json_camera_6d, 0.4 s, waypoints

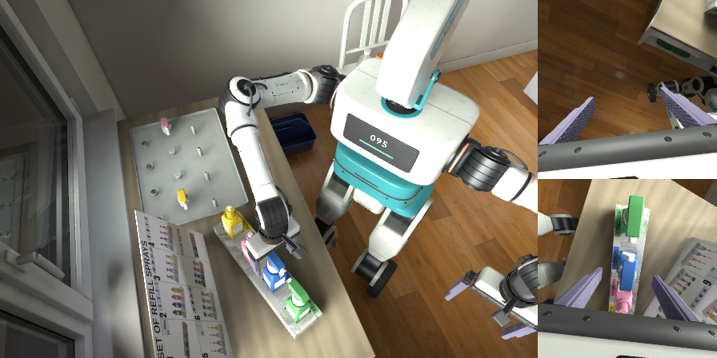R 14 219 989, 2 56 83, -82 49 -31, 99. L 501 322 873, 2 56 83, -76 -52 37, 128. Base. Camera 1168, -2 -56 -83
{"right": {"position": [0.014, 0.219, 0.989], "rotation": [0.576, 0.668, -0.471, -0.817, 0.487, -0.307], "gripper": 0.099}, "left": {"position": [0.501, 0.322, 0.873], "rotation": [-0.644, 0.642, -0.416, -0.765, -0.525, 0.374], "gripper": 0.128}, "base": [0.000, 0.000, 0.000]}

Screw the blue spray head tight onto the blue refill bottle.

{"right": {"position": [0.014, 0.218, 0.989], "rotation": [0.727, 0.557, -0.401, -0.686, 0.612, -0.394], "gripper": 0.100}, "left": {"position": [0.501, 0.322, 0.873], "rotation": [-0.644, 0.642, -0.416, -0.765, -0.525, 0.374], "gripper": 0.128}, "base": [0.000, 0.000, 0.000]}
